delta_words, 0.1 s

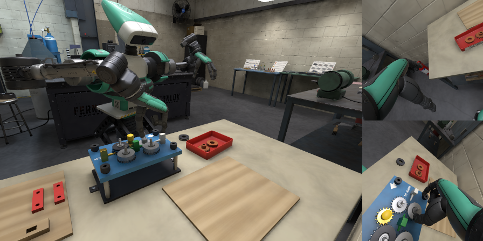R -81 235 501, 0 100 0, 84 0 54, 37, tips 15 11 124, 15 82 125, 6 44 72, -10 41 63, -22 40 56. L 130 131 1027, 1 100 0, -84 1 54, 96, tips 15 12 123, 21 -106 124, 4 -106 125, -13 -107 122, -28 -104 102. Base. Camera 383, 1 36 93, 100 -3 0

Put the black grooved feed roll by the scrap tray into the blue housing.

R right 19 up 7 away 41 cw 4 close 1t500500500i500500500m500500501r500500501l500500501 L right 0 B500500500
